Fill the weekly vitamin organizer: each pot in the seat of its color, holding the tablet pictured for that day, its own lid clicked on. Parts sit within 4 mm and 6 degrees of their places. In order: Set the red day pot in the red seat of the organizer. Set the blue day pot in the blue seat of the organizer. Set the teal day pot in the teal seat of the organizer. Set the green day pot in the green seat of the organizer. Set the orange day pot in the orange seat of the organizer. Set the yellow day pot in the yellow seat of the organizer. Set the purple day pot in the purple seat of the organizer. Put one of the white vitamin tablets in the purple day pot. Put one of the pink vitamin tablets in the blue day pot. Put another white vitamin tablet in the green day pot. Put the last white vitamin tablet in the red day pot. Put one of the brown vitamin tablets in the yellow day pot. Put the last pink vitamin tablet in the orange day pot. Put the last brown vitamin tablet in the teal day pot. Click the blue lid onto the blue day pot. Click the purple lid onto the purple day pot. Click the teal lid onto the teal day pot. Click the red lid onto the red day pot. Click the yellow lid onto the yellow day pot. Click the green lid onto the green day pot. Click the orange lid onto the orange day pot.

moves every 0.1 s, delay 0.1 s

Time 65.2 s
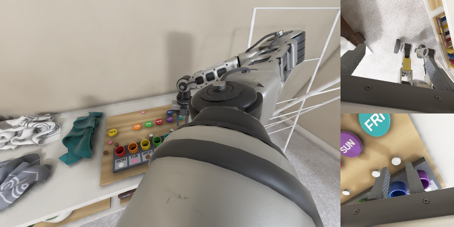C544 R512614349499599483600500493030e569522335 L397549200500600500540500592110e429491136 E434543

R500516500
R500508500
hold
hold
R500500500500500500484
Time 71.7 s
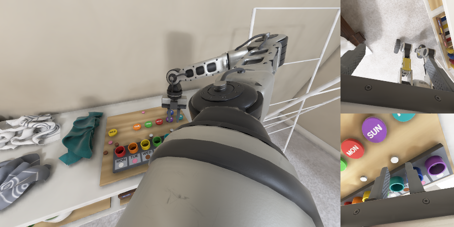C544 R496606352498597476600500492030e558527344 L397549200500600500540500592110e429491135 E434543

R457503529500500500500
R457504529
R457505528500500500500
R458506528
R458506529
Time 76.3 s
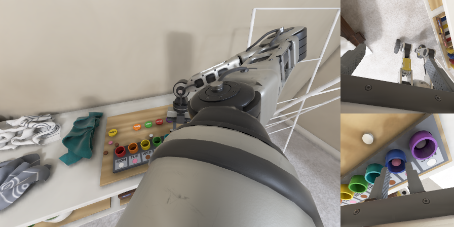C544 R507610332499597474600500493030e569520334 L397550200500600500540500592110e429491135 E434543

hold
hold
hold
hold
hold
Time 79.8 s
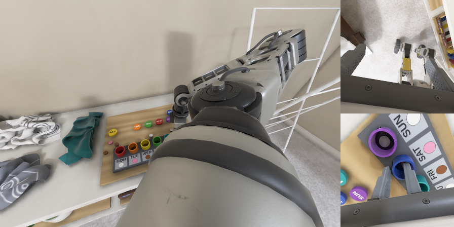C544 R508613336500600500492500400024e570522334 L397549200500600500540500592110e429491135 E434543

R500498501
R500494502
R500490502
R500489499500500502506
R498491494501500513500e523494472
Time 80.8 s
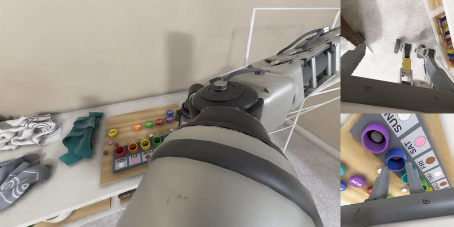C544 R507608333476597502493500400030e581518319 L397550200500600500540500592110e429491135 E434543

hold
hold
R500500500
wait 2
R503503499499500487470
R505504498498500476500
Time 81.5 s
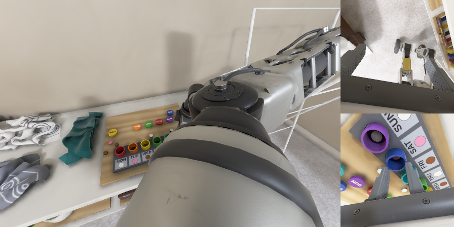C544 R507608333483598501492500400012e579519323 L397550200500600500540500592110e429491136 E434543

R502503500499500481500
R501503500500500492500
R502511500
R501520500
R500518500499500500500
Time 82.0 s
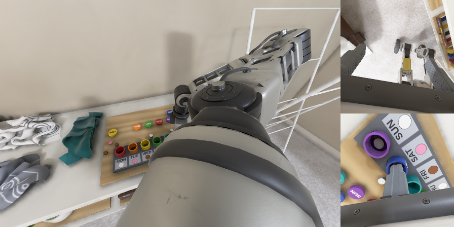C544 R508613333500600501493501400000e570522334 L397550200500600500540500592110e429491136 E434543

R499510500
hold
hold
R499502501
R498502501
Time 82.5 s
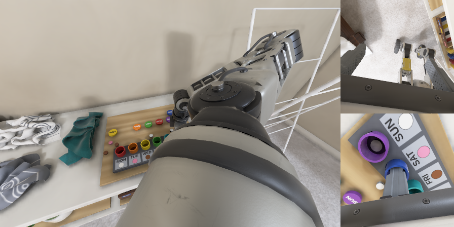C544 R508615333500600500492500400000e569522335 L397550200500600500540500592110e429491136 E434543

R498502501
R498501501
R499499501
R500494501
R501483500e511498489
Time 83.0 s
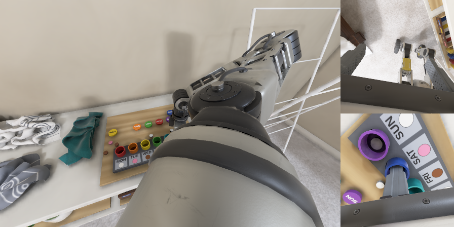C544 R507614333500600500492500400000e569522335 L397550200500600500540500592110e429491135 E434543

R501475499501500501500
R500482499501500507500
R498494500501500513530
R498500500501500516500
R498500500501500515500
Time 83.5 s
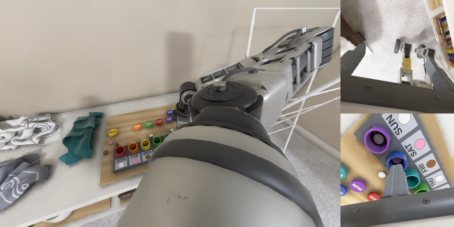C544 R507608333484599501492500400028e578519323 L397550200500600500540500592110e429491135 E434543

R498500500501500510500
hold
hold
hold
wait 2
R496494507500497501500
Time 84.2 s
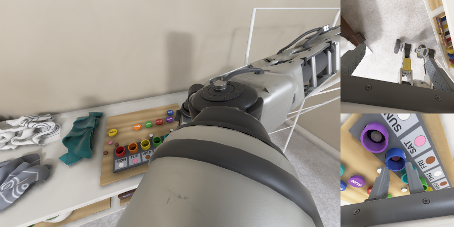C544 R506608333476597502492500400030e581518319 L397550200500600500540500592110e429491135 E434543

R490489515500493502500e497503505
R483496524499484504500e492508516
R479508528499476506500e487512525
R483517522500476506500
R491520512500481505500
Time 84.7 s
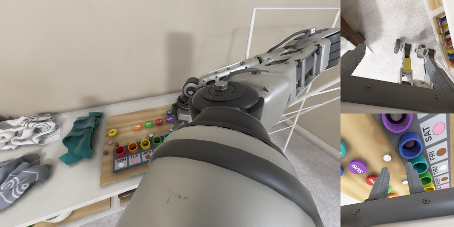C544 R499607343470595494519499402030e575522328 L397549200500600500540500592110e429491135 E434543

R497514504500490503500
hold
hold
hold
R500510500500499500500
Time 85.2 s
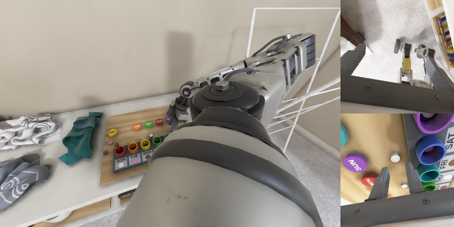C544 R498612345468594490531500405030e574523330 L397550200500600500540500592110e429491135 E434543

R500519500
R500516500
R500507500500500500484
R500502500
hold
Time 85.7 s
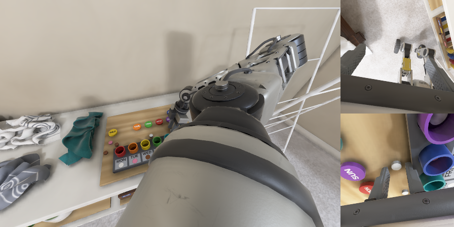C544 R497618345468594489532500405030e571524333 L397550200500600500540500592110e429491136 E434543

hold
hold
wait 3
R500500500500500500496
hold
R500498500
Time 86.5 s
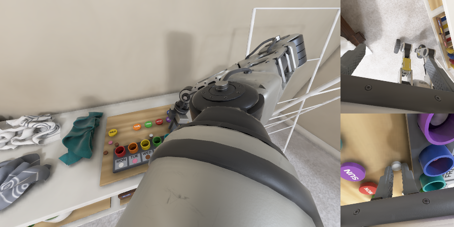C544 R498618345468594489532500405016e571524333 L397550200500600500540500592110e429491135 E434543

R498486497500497500500
R494473492500493500500e508498491
R486468482500483500500e503500497
R479472472500474500500e492505508
R474487466499469500500
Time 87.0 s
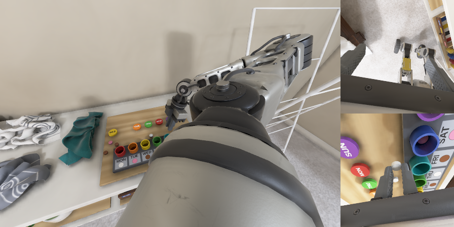C544 R492606338471594482553500415016e572524333 L397549200500600500540500592110e429491136 E434543

R473501465499470500500
R475508468500474500500
R480509475500480501500
R489506485500489500500
R497502495500496500500
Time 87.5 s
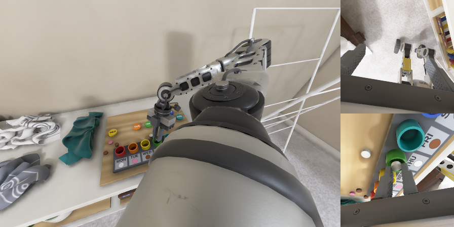C544 R481608323481594472583500444016e558528344 L397550200500600500540500592110e429491135 E434543

hold
hold
R500502501
R500503501500501500513
R500503500
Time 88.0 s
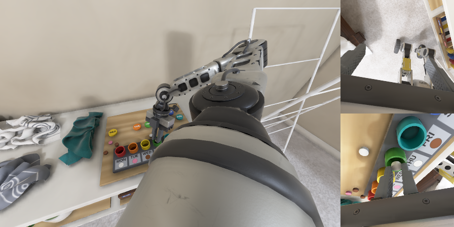C544 R481609323481594472583500444018e558528345 L397550200500600500540500592110e429491135 E434543

hold
hold
hold
hold
R497494504500497500500
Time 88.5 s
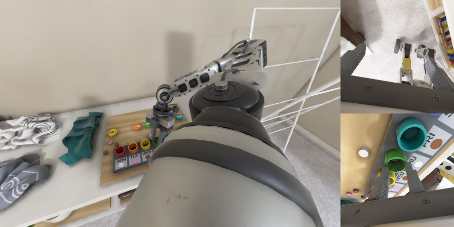C544 R481609323481594472583500444029e557528345 L397550200500600500540500592110e429491135 E434543

R494489508501494499500
R489490515504486498500
R486495521507479497500
R484503523508476497500
R486511521508476497500
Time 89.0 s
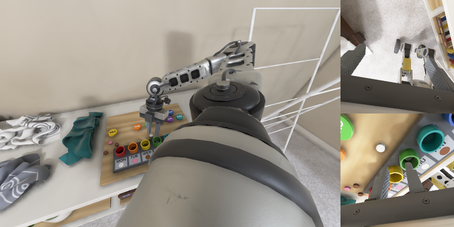C544 R475606332492597476595501469029e548531350 L397550200500600500540500592110e429491135 E434543

R491517515507479498500
R496517508505484499500
R499511503503491500500
hold
hold
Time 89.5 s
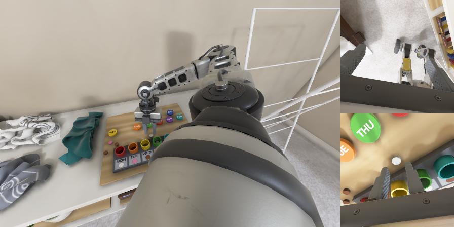C544 R473613336499598482600500493029e541534353 L397550200500600500540500592110e429491135 E434543

hold
R500510500
R500518500
R500516499
R500508500
hold
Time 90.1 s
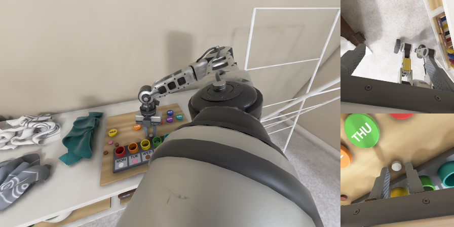C544 R473618336499598482600500493029e539535353 L397550200500600500540500592110e429491135 E434543

hold
R500500500500500500484
hold
hold
hold
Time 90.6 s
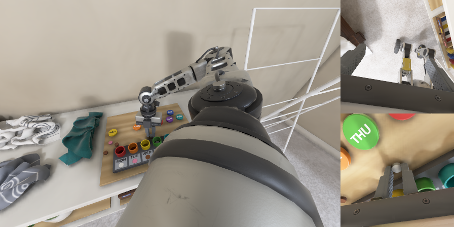C544 R473619336498598482600500492017e539535353 L397550200500600500540500592110e429491135 E434543

R500497499
R497485497500500500496
R492473494
R482471485
R472476476500500499500
R465484471e461504509
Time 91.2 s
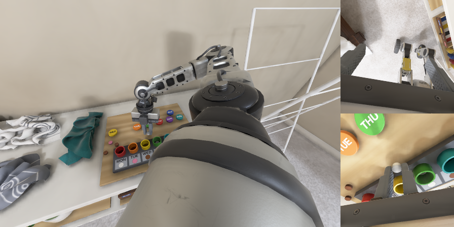C544 R467608331498598483600500492017e534535354 L397549200500600500540500592110e429491135 E434543

R463490470
R463499469
R464507469
R468510474
R476510480
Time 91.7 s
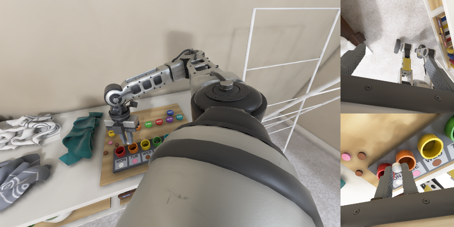C544 R448607315500598483600499493017e510540356 L397550200500600500540500592110e429491135 E434543

R487506489
R496502496
hold
R500500500
hold
R500502500
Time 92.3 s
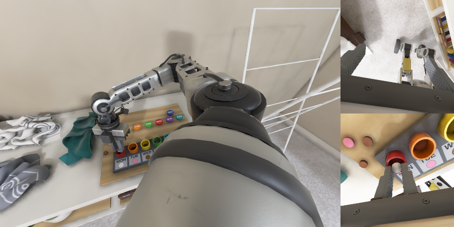C544 R443609311499598483600500492017e506541355 L397550200500600500540500592110e429491135 E434543

R500503500500500500513
hold
hold
hold
hold
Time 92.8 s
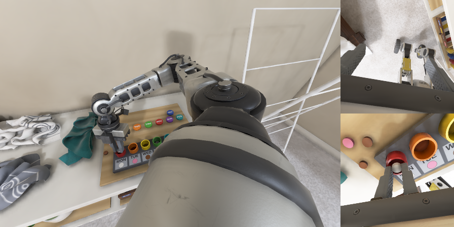C544 R443610311499598483600500492017e506541355 L397550200500600500540500592110e429491135 E434543

hold
hold
hold
hold
hold
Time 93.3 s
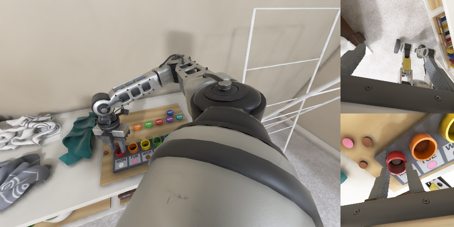C544 R443610311499598483600500492030e506541355 L397550200500600500540500592110e429491135 E434543

R491493501500502500500
R480487502499505500500
R465491502496510501500e478497496
R457502502495515501500
R464513502495516501500
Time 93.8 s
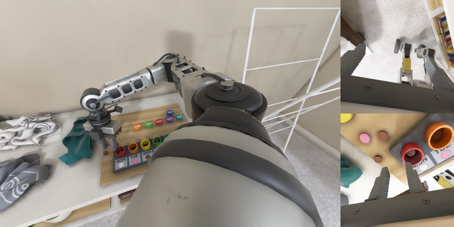C544 R430607312496598479598500479030e497541353 L397550200500600500540500592110e429491135 E434543

R478519501496513502500
R491515501
hold
R500501500500500500500
hold
R501502500
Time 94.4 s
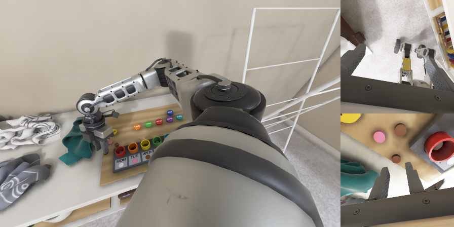C544 R424612312492597476595500467030e495544352 L397550200500600500540500592110e429491135 E434543

R501510500
R500518500
R500515500
R500508500500501500500
hold
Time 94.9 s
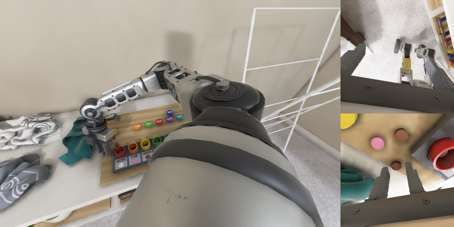C544 R425618312492597476594500467030e494546351 L397550200500600500540500592110e429491135 E434543

hold
hold
R499499500500500500484
hold
R500500500
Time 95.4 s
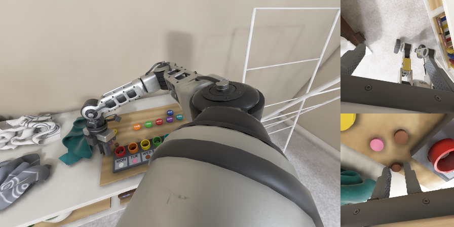C544 R425618312492597476594500467017e494546351 L397550200500600500540500592110e429491135 E434543

hold
R502492500
R506478501500500500496
R515470503
R528471504
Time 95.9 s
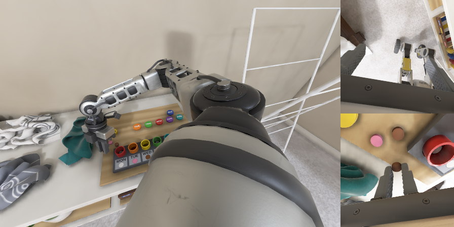C544 R428611313491597476594500467017e498543353 L397550200500600500540500592110e429491136 E434543

R537476505
R541481506
R543488507
R545496507
R545505507
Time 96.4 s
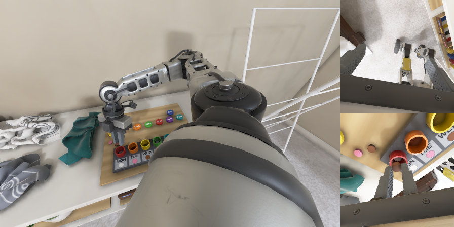C544 R449602316491597476594500466017e520538356 L397550200500600500540500592110e429491135 E434543

R543512507
R540515506
R534514505
R524509503
R511504501
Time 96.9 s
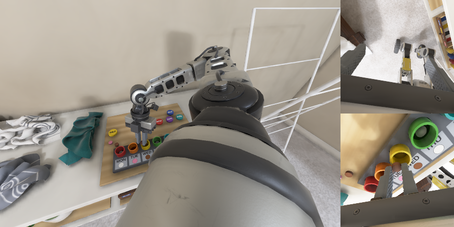C544 R468608319491597476594500467017e539535353 L397549200500600500540500592110e429491135 E434543

hold
hold
hold
R500501501
R500503501500499500513
hold
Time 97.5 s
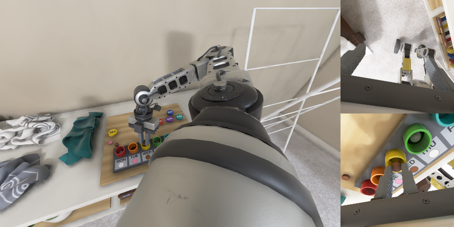C544 R469609319492597476594500467017e539535353 L397550200500600500540500592110e429491135 E434543

hold
hold
hold
hold
R492500505513500495492
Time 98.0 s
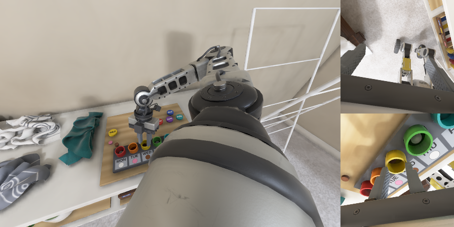C544 R469609319492597476595500467030e539535353 L397550200500600500540500592110e429491135 E434543

R485499510525500491500
R486497508520500494500
R494500504508501498500e483501502
R500510501
R500520500
